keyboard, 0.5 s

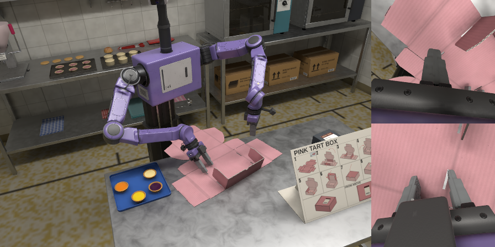R 43 977 1126, 50 81 -31, -52 0 -85, 50. L 285 868 1241, 0 100 0, -38 0 -93, 0. Base. Camera 1838, -4 54 84, 100 7 0

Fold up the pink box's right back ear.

R> f8 L> a16 f59 w91 e25
